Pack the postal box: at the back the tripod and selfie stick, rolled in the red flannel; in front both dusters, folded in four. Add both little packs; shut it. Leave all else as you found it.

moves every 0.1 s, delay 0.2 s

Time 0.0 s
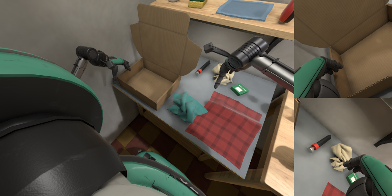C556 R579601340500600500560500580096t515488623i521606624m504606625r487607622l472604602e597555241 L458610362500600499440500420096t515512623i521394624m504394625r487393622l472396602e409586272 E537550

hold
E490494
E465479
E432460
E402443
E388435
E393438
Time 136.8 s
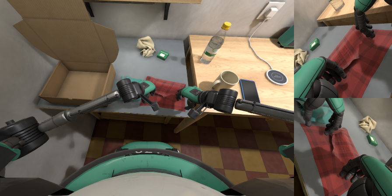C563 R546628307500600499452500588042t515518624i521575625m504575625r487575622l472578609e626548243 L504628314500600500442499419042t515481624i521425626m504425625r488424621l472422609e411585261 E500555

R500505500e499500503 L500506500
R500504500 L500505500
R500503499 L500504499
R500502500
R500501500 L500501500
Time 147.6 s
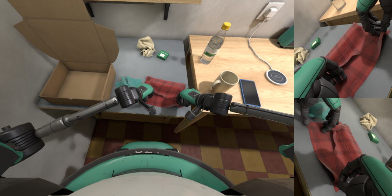C563 R546632307500600500453500588000t516549622i521561624m504555624r487555622l472558609e625551244 L503632314503600504442505419035t515479624i521429625m504428625r487428622l472426609e409586257 E500555

Lt500496500m500505500r500506500l500505500
Lt500495500i500504500m500505500r500506500l500505500
Lt500495500i500504500m500505500r500506500l500505500
Lt500495500m500505500r500506500l500505500
Lt500495500i500504500m500505500r500506500l500505500
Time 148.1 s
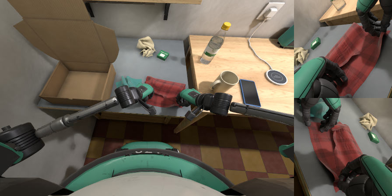C563 R546632307500600500453500588000t516549622i521561624m504555624r487555622l472558609e625551244 L503632314503600504442505419025t515475624i521435625m504435625r487436622l472434609e409586257 E500555

Lt500495500i500504500m500505500r500506500l500505500
L500501500t500494500m500505500r500506500l500505500
L500502500t500494500i500504500m500506500r500506500l500505500
L500503500t500493500i500504501m500506500r500506500l500505500
Lt500492499i500504500m500506499r500506500l500505500
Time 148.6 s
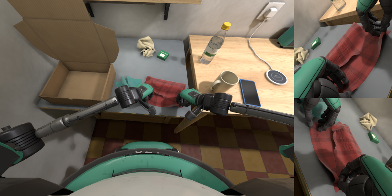C563 R546632307500600500453500588000t516549622i521561624m504555624r487555622l472558609e625551244 L503632314503600504442505419012t515469625i521441625m504443626r487445622l472442609e409586257 E500555

L500503501t501491499i500505500m500506500l500505500
L500502501t501490499i500507500m500505500l500505500
Lt501489499
Lt501489499i500506499
Li500503499
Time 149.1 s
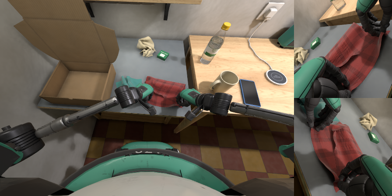C563 R546632307500600500453500588000t516549622i521561624m504555624r487555622l472558609e625551245 L503632313503600504442505419000t514465626i521447626m504452626r487453622l472450609e409586257 E500555

L500502501t501484494i499505498m501504498
Lt503472489i498513494m501507496
Lt504463484i498515493m501509495
Lt504465485
Lm501506496
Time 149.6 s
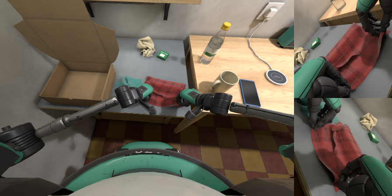C563 R546632307500600500453500588000t516549622i521561624m504555624r487555622l472558609e625551245 L503632314503600504442505419000t514459626i522453625m504453626r487453622l472451609e409586257 E500555

hold
L500501500
L500502500
L500503500
hold
hold
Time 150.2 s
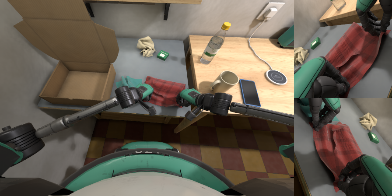C563 R546632307500600500453500588000t516549622i521561624m504555624r487555622l472558609e625551245 L503633314503600504442505419000t512453624i520450626m503454624r487453622l472451609e409586257 E500555

L500502500
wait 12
R500498501 L500500500
R500495501 L500497499501500500500
R501493501 L500494499
R501492501 L500492499502500499500
R500492501 L500492499
R500493501 L500493498501500499500
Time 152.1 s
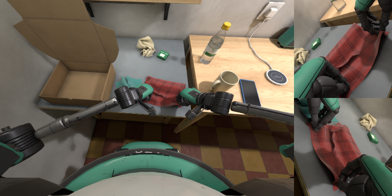C563 R546631307500600500453500588000t516550622i521561624m504555625r487555622l472558609e626550244 L503631313503600505442506419000t512453624i520449626m503454625r487453622l472451609e409586256 E500555

L500495499
R500499500
Lt503504500i501500500m501495501r500496500l501496500
hold
Lt501504500i501500500
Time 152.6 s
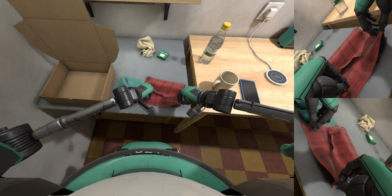C563 R547628308500600500453500588000t516550622i521561624m504555625r487555622l472558609e626549244 L503628313505600507442508419000t512453624i520449626m503454625r487453622l472451609e408586256 E500555

R500499500 Lt500503500m499497501l500498500
R500497501 L500499498502499499500t500506500i500496500m499494501r500496500l499495501
R501493502 L500497495503499498500t500515501i501487502m499486502r500486501l498488501
R501491502 L500496492504499498500t501519500i501481501m500478501r500482500l499482501
R501491502 L501496493504498498500t500520500i500481500m501483500r500480500l500481499
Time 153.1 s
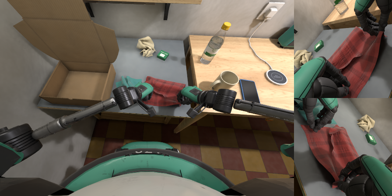C563 R546628308500600500453500588000t516550622i521561624m504555625r487555622l472558609e626548244 L503628313505600508443509419000t514459624i522448626m503449626r487448622l473446609e408586255 E500555

R501492502 L501496493504498497500m501488498r500488499l501487499
R501492502 L501496493504499497500t501506500i499494498m501494499r500493499l501492499
R501491502 L500496492504499497500
R500491502 L500496492504499498500i499499499
R500492502 L500496493504498498500r500499500
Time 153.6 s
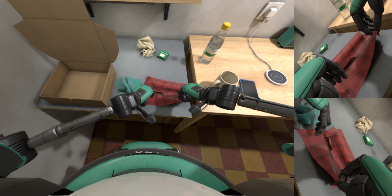C563 R547623309500600500453500588000t516550622i521561624m504555625r487555622l472558609e627546244 L504626309510598515446518418040t514481625i522426626m504426625r487426622l472424609e406586250 E500555

R501492502 L501497493504499497500
R501494501
L500499498
R500499500 L500500500500499500500
L500500500
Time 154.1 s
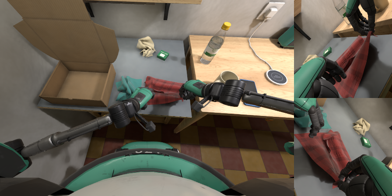C563 R547619310500600500453500588000t516550622i521562624m504555625r487555622l472558609e627545244 L504624306514597522448526419042t515481625i521425625m504425626r487424621l472422609e404587245 E500555

hold
Lt500498500i500501500m500502500r500501500l500501500
L505501499504498499500t500495499r500502500l500502500
L511502498508494496500t500499500r500501500l500501500
L514502496511492495500i500501500r500501500l500501500
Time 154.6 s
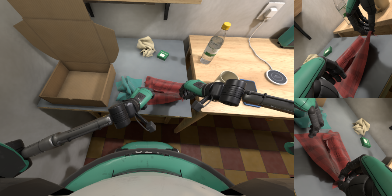C563 R547619310500600500453500588000t516550622i521562624m504555625r487555622l472558609e627545243 L504624306514596523449527418040t515481625i521425625m504425626r487425621l472423609e405587245 E500555

L514501496512492495500
L514502496511493495500e518512482
L515503497511493495500e519511483
L515503497511492495500e521510483
L514502497511492495500
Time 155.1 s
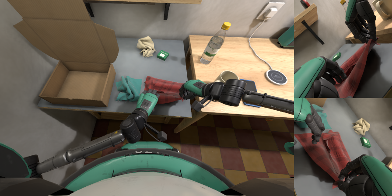C563 R547619310500600500453500588000t516550622i521562624m504555625r487555622l472558609e627545244 L511625306518589543464546419038t515480625i521427625m504426625r487426621l472424609e413594235 E500555

L510501498508495496500
hold
hold
hold
hold
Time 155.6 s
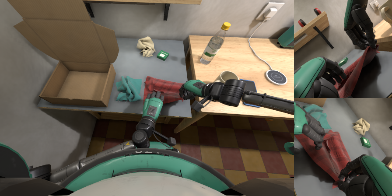C563 R547619310500600500453500588000t516550622i521562624m504555625r487555622l472558609e627545244 L517626305519581556475559423038t515480625i521427625m504426625r487426621l472424609e421598229 E500555

hold
L501501500
L502503501
L502504501
L502504501
L502504501
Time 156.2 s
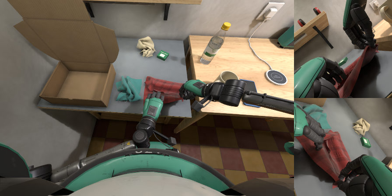C563 R547619310500600500453500588000t516550622i521562624m504555625r487555622l472558609e627545243 L517627306519581556474559423038t515480625i521427625m504426625r487426621l472424609e421598229 E500555

L502504501
L502503501
hold
hold
L500500503
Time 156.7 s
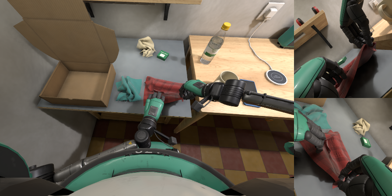C563 R547619310500600500453500588000t516550622i521562624m504555625r487555622l472558609e627545244 L518628306519581556474559423038t515480625i521427625m504426625r487426621l472424609e423598229 E500555

L499500506
L499500508501499500500
L500500508t500500499
L500500508
L500500508
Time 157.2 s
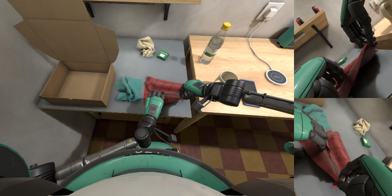C563 R547619310500600500453500588000t516550622i521562624m504555625r487555622l472558609e627545244 L518628309518581556475559423038t515480625i521427625m504426625r487426621l472424609e423598230 E500555

L500500508
L500499508t500500501
L499499507
L499500507
hold
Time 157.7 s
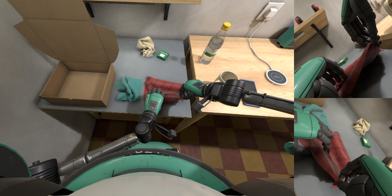C563 R547619310500600500453500588000t516550622i521562624m504555625r487555622l472558609e627545244 L518628313518581556475559423038t515480624i521427625m504426625r487426621l472424609e424599232 E500555

hold
L500500500
Lt499500500
hold
L497500501t499501499
L494500502
L493500502
L493499502
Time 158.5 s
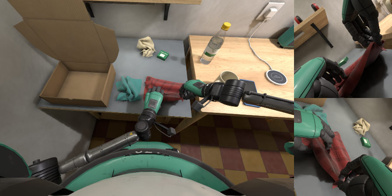C563 R547619310500600500453500588000t516550622i521562624m504555625r487555622l472558609e627545244 L517629315518581556475559423038t515479625i521427625m504426625r487426621l472424609e424599233 E500555

L492499502t500500501
L492500502
L493500502499500500500
L493500503
L493500503
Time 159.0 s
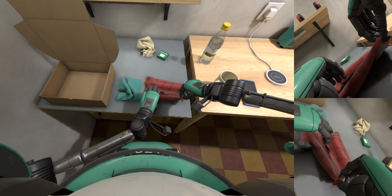C563 R547619310500600500453500588000t516550622i521562624m504555625r487555622l472558609e627545244 L513629316518581556475559423038t515480624i521427625m504426625r487426621l472424609e421597233 E500555

L493500502
hold
hold
Lt499501499
hold
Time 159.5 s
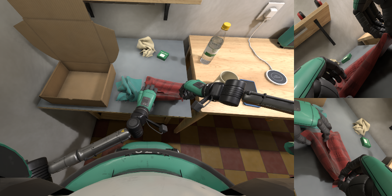C563 R547619310500600500453500588000t516550622i521562624m504555625r487555622l472558609e627545244 L510629317518581556475558423037t515479625i521427625m504426625r487426621l472424609e418596233 E500555

L499500500499501501500t499497500i500502500m500503500r500502500l500503500
L499501501494502502500t500496500i500504500m500505500r500505500l500505500
L500502503488502504500i500504500m500505500l500505500e497498517
L500502503486503505500t500496500i500504500m500505500r500505500l500505500
L501502502485504506500t500498500i500501500m500501500r500506500l500505500
L501501502487504505500t501490498i500505499m500503499l500505500
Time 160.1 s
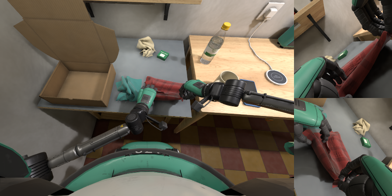C563 R547619310500600500453500588000t516550622i521562624m504555625r487555622l472558609e627545244 L510630317516588545471548417030t515476624i521430625m504431626r487430621l472429609e418596237 E500555

L501501501489503504500t502480494i500511497m500506498r500505500l500504500
L500501501489502504500t502477493i500513497m500507498
L500501502489502505500t501490497i500506499m500504499r500503500l501503500
L500501503490502505500t499502501m500502500r500503500l501504500
L501500502491502504500t499507503i500499501r500504500
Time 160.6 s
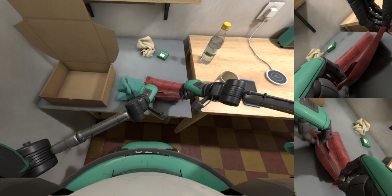C563 R547619310500600500453500588000t516550622i521562624m504555625r487555622l472558609e627545243 L510631317510597523462525411001t517455619i521441623m504439624r487437621l472435609e418594246 E500555

L501499501494501502500t499508503i500498501m500500501l500503500
Lt499507503
Lr500502500l500502500
Lt500509502i500494501m500495501r500492500l500493500
Lt500508501
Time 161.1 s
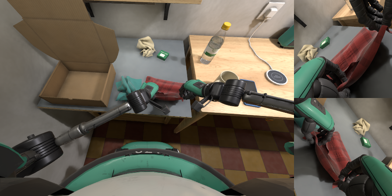C563 R547619310500600500453500588000t516550622i521562624m504555625r487555622l472558609e627545243 L510631317505599513459514410010t515464623i521439624m504439625r487442621l473440609e421594251 E500555

Lt500499501i500501501m500503501r500504500l500504500
Lt500495500m500505500r500505500l500505500
Li500505500m500506500l500506500
Lt500494500i500506500m500506500r500505500l500506500
Li500506500m500506500
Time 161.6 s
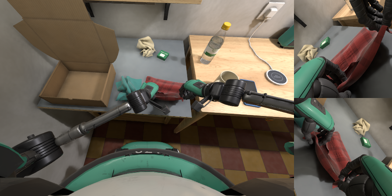C563 R547619310500600500453500588000t516550622i521562624m504555625r487555622l472558609e627545243 L510631317505599513459514410013t515467624i521438626m504440626r487442622l472440609e421594251 E500555

Lt500496500i500506500m500506500r500505500l500506500
Lt500495500i500506500m500506500r500506500l501506500
Lt500495500i500506500m500506500r500505500l501506500
Lt500495500i500507499m500507499r500506500
Lt500493500i500508498
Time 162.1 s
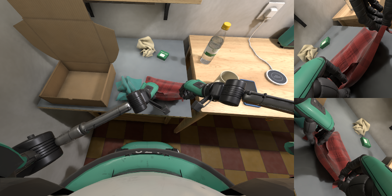C563 R547619310500600500453500588000t516550622i521562624m504555625r487555622l472558609e627545243 L510631317505599513459514410000t515461625i521445626m504447626r487448622l472448610e421594251 E500555

Li500505498m500503498
Lt501484494i499510496m501506497
Lt503471488i498517493m501509495
Lt504464484i497520491m501511495
hold
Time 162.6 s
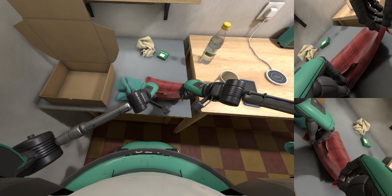C563 R547619310500600500453500588000t516550622i521562624m504555625r487555622l472558609e627545243 L510631317505599513459514410000t515462626i521450626m504451626r487453622l473451610e421594251 E500555

hold
hold
L499496500499501500500
L499492500498502501500
L500489500498503501500
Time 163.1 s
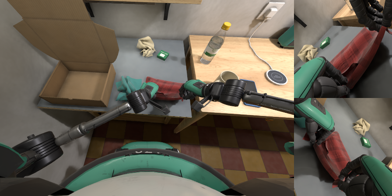C563 R547619310500600500453500588000t516550622i521562624m504555625r487555622l472558609e627545243 L510631317505599513459514410000t515460626i522449626m502452626r487453622l473451610e421594251 E500555

L500489501498503501500
L499490501498502501500
L500490500498502501500
L500489500498502501500
L500489501498502501500
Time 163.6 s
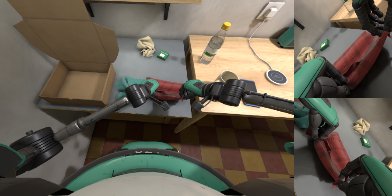C563 R547619310500600500453500588000t516550622i521562624m504555625r487555622l472558609e627545243 L510626317504600509455510411000t515459626i522449626m502453626r487453622l473451610e420593254 E500555

hold
L500498500499501500500
hold
hold
hold
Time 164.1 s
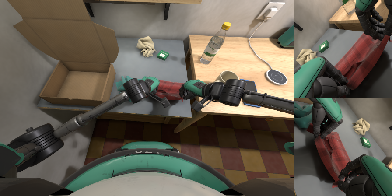C563 R547619310500600500453500588000t516550622i521562624m504555625r487555622l472558609e627545243 L510623318503600506452507412000t515459626i522449626m502453626r487453622l473451610e420592257 E500555

R501495503500501499500 L500494501499501500500
R501491506 L500488503498502501500
R501489507500501500500 L501486505498502501500
R501489508500502500500 L501487505498502501500e503495513
R501489509 L501488506498502501500e503494513
R501490509500501500500 L501489507498502501500
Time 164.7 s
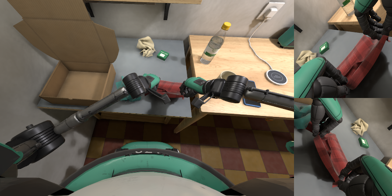C563 R548616312500600500454500589000t516550622i521562624m504555625r487555622l472558609e627544244 L510619319502600504450505413000t515459626i522449626m502453626r487453622l473451610e421591260 E500555

R502491510500501500500 L501489508498502501500
R501492511500501500500 L501490508498502501500
R501492512 L501491508
R502492512 L501491510
R502492513 L501491512
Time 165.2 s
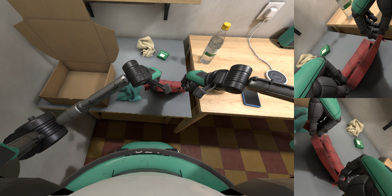C563 R549611317500600499456501590000t516550622i521562624m504555625r487555622l472558609e627544246 L511614323500600500447500415000t515459626i522449626m502453626r487453622l473451610e423588266 E500555

R501492514 L501492513
R501492515 L502493513
R502494516 L502494514500500500500
R502496515 L501495514
R501497515 L501496514
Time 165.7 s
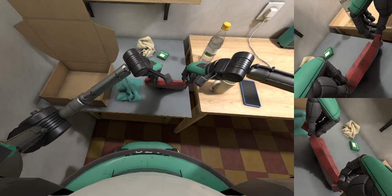C563 R549607325500600499457501590000t516550622i521562624m504555625r487555622l472558609e625545249 L511610329500600500447500415000t515459626i522449626m502453626r487453622l473451610e426586270 E500555

R501499515 L501498514499500500500
R501501514499501499500 L501501513498500501500
R502502514498501499500 L501503514
R501504515498500499500 L502503514499500501500
R501505515498500499500 L501504513498500501500
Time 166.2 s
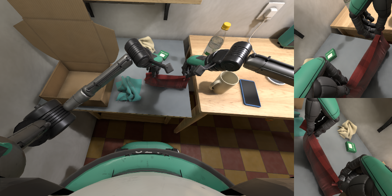C563 R550606333501600499457502590000t516550622i521562624m504555625r487555622l472558609e623548254 L512609336499600498447498415000t515459626i523449626m502453626r487453622l473451610e429584274 E500555

R501506514498500499500 L501505513498500501500
R501506513499500499500e494502511 L501506513498500501500
R501507511499500499500 L501506512498500501500
R501508511498500499500 L501506511499500501500
R501509510498500499500 L501507510499500501500
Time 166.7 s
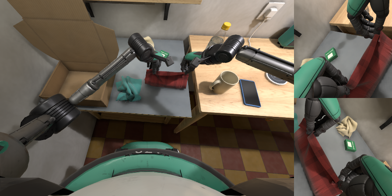C563 R551609340503600495457506590000t516550622i521562624m504555625r487555622l472558609e620551260 L513612344497600494447494416000t515459626i523449626m502453626r487453622l473451610e434582278 E500555

R501509510498500499500 L501508509498500502500
R501509509498500499500 L501508508
R501510508498500499500 L501509508499500501500
R501511508499500499500 L501510508498500501500
R501512508499500499500 L501511507498500501500
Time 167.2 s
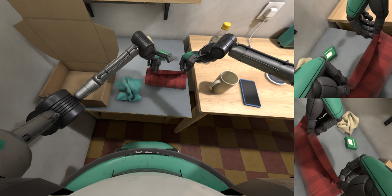C563 R551614346504599490457511590000t516550622i521562624m504555625r487555622l472558609e616553265 L513616349495599491447490416000t515459626i523449626m502453626r487453622l473451610e438580281 E500555

R501512507498500499500 L501510506498500501500
R500507504499500499500 L500506504
R500502501 L500502501
hold
hold
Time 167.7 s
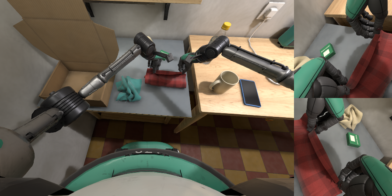C563 R552620349506599487457514589000t516550622i521562624m504555625r487555622l472558609e613556268 L514621352493599487447486416000t515459626i523449626m502453626r487453622l473451610e441579282 E500555

R500502502 L500501502
R501504505 L501503505
R501505506 L501504506
R500505506 L501505506
R500505505 L501505505501500501500
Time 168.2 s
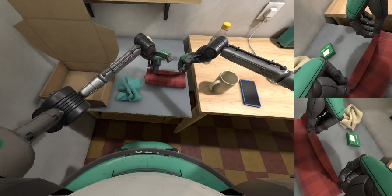C563 R552621350506599488457514589000t516550622i521562624m504555625r487555622l472558609e612556269 L514622353493599488447486416000t515459626i523449626m502453626r487453622l473451610e442579283 E500555

R501505505 L500505505
R500506504 L500505504
R500506504 L500505504
R500506503 L500505503
R500507503 L500506503
